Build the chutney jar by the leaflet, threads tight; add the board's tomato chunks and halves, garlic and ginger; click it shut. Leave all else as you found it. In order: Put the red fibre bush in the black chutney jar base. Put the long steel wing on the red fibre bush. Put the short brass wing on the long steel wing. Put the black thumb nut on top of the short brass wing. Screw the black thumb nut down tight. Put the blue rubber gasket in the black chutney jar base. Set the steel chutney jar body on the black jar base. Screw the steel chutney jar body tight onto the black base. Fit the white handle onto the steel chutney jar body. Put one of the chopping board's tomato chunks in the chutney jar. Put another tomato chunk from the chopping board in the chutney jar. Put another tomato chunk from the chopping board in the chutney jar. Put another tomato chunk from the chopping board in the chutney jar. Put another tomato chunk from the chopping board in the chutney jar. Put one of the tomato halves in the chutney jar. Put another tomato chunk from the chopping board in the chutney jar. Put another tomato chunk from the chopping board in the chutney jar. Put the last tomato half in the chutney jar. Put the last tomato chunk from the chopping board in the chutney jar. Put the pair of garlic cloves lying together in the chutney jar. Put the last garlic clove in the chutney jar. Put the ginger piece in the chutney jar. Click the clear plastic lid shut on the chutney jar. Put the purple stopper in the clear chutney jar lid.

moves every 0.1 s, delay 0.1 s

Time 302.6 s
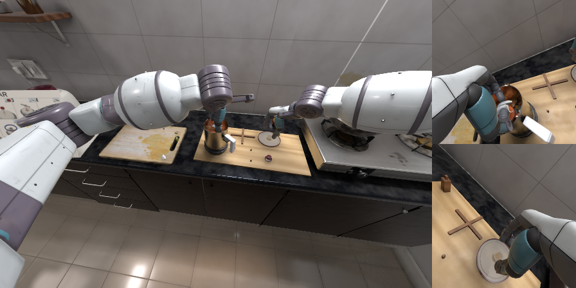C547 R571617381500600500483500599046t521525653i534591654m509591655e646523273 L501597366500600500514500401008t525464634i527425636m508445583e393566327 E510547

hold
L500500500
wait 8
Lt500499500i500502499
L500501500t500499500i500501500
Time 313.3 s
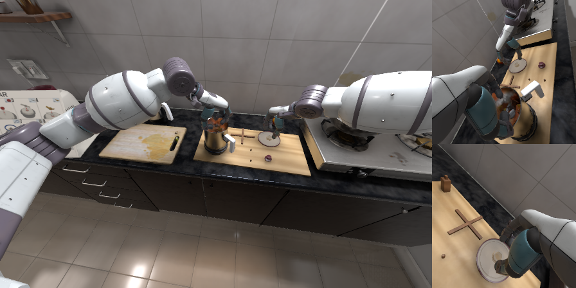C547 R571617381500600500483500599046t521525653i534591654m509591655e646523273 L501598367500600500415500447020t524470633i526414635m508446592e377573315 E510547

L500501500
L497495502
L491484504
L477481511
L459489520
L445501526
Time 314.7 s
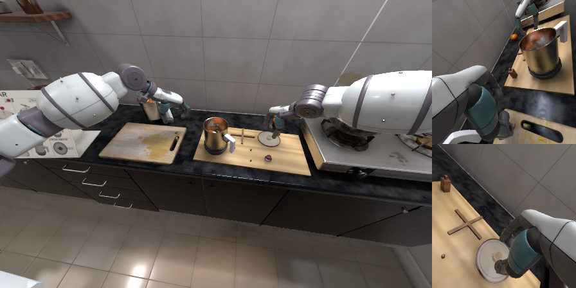C547 R571617381500600500483500599046t521525653i534591654m509591655e646523273 L450613392501600500415500447020t524470633i526414635m508446593e355569295 E510547

L492518504
L498506501
hold
hold
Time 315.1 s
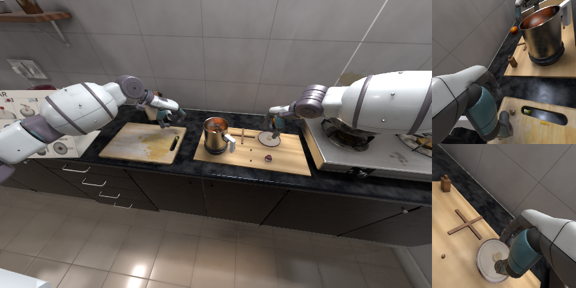C547 R571617381500600500483500599046t521525653i534591654m509591655e646523273 L447617394500600500415500447020t524470633i526414635m508446593e355571294 E510547

hold
hold
L498508501
L497516501
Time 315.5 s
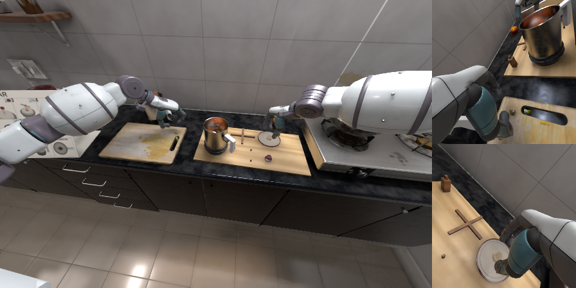C547 R571617381500600500483500599046t521525653i534591654m509591655e646523273 L447619394500600500415500447020t524470633i526414635m508446593e355571294 E510547

L498521500
L499521500
L500521500
L500520500
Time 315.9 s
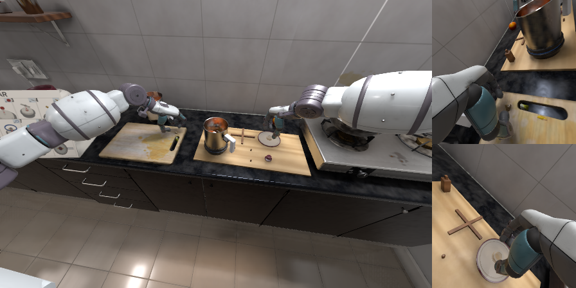C547 R571617381500600500483500599046t521525653i534591654m509591655e646523273 L446628394500600500415500447020t524470633i526414635m508446593e355574293 E510547

L500517499e500503499
L500512500e500501500
L500505500
hold
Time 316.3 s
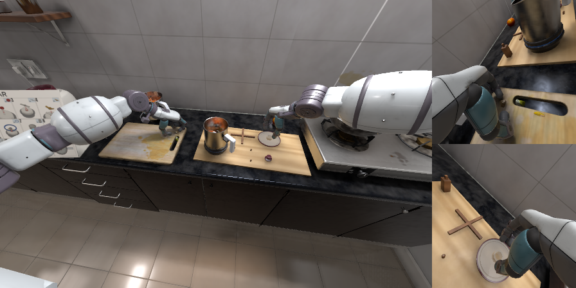C547 R571617381500600500483500599046t521525653i534591654m509591655e646522273 L446632394500600500415500447020t524470633i526414635m508446593e355575293 E510547

Li499500500
L500502500
Lt501499500i500501500
Lt500495500i500504500
L500501500i500504501
Lt500496500i500504501
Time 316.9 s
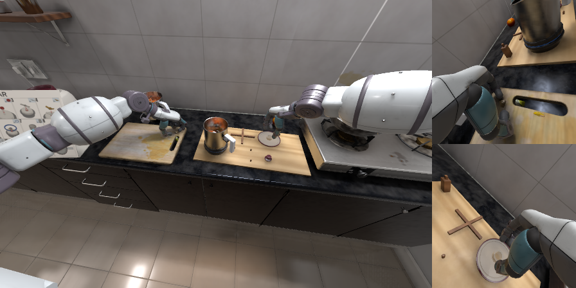C547 R571617381500600500483500599046t521525653i534591654m509591655e646522273 L446632394500600500415500447014t524466633i526417635m508446593e355575293 E510547

Lt500498500i500504501
Li500505500
Lt500498500
Lt500497500i500505500
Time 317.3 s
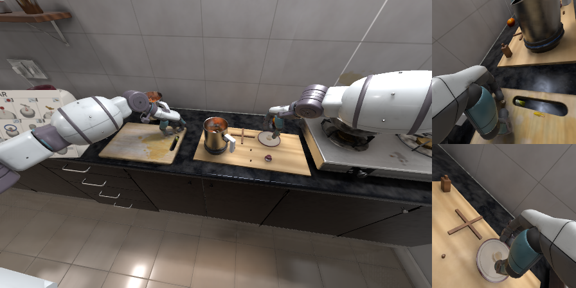C547 R571617381500600500483500599046t521525653i534591654m509591655e646522273 L446632394500600500415500447010t524464633i526422635m509446593e355575293 E510547

Lt500497500i500504500
Lt500497500i500504501
Lt500497500i500504501
Lt500497500i500504501
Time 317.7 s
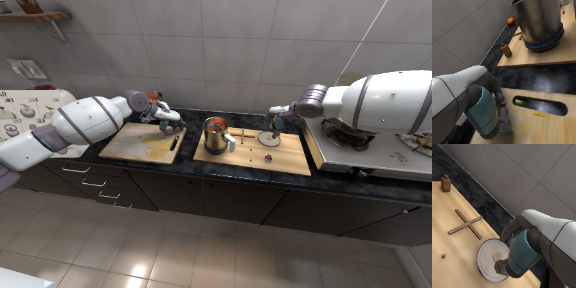C547 R571617381500600500483500599046t521525653i534591654m509591655e646522273 L446632394500600500415500447004t524461633i527426635m509446593e355575293 E510547

Lt500496500i500505500
Lt500499500i500505500
Lt500499499i500501499
Lt501498498i500501499m500500497
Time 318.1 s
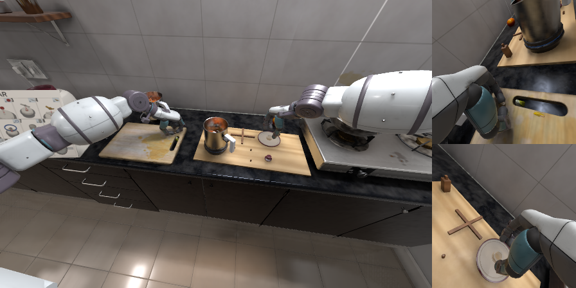C547 R571617381500600500483500599046t521525653i534591654m509591655e646522273 L446632394500600500415500447002t524460634i527430635m509446593e355575293 E510547

Lm500501496
Lt501496499i501503500
Li500503500m500500496
Lm500500496
